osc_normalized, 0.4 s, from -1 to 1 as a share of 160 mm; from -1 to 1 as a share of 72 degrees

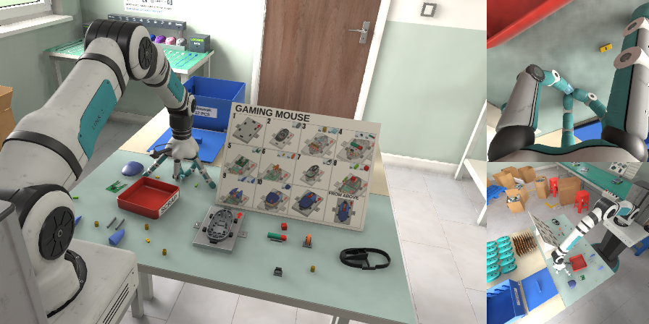R 721 29 1, 0 0 -100, 100 4 0, 16, tips 0 -15 133, 110 -36 131, 10 13 133, -9 13 133, -110 -35 132. Base. Camera -242 -345 659, 85 16 -50, 22 -97 7

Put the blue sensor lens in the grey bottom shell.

[0.000, 0.000, 0.000, 0.000, 0.000, 0.000, 1.00, 0.000, 0.025, -0.031, -0.033, 0.009, 0.027, -0.015, -0.021, -0.031, 0.012, -0.021, -0.031, 0.032, 0.013, 0.032, 0.000, 0.000, 0.000]
